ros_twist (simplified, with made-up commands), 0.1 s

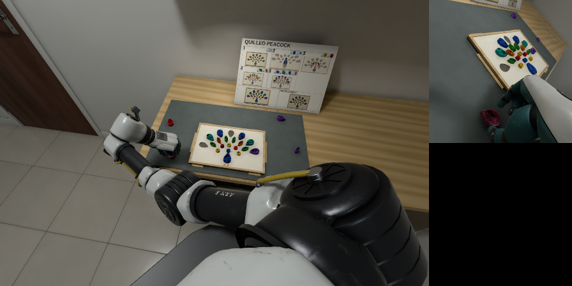R 511 -218 39, 0 0 -100, -44 -90 0, 21, tips 15 22 124, 15 72 125, 6 44 74, -10 40 66, -22 39 59. Base. Head -40 52. Camera 57 -51 700, 45 -40 -80, -65 -76 1

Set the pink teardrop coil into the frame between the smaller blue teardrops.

twist: {linear: {x: -0.003, y: 0.003, z: -0.036}, angular: {x: 0.00, y: 0.00, z: 0.00}}
gripper: {position: 0.021}
thumb: {thumb_x: 0.000, thumb_y: 0.000, thumb_z: 0.000}
index: {index_x: 0.000, index_y: 0.000, index_z: 0.000}
middle: {middle_x: 0.000, middle_y: 0.000, middle_z: 0.000}
ring: {ring_x: 0.000, ring_y: 0.000, ring_z: 0.000}
little: {little_x: 0.000, little_y: 0.000, little_z: 0.000}
cmd_vel: {linear: {x: 0.000, y: 0.000}, angular: {z: 0.00}}
head: {pan: 0.00, tilt: 0.00}
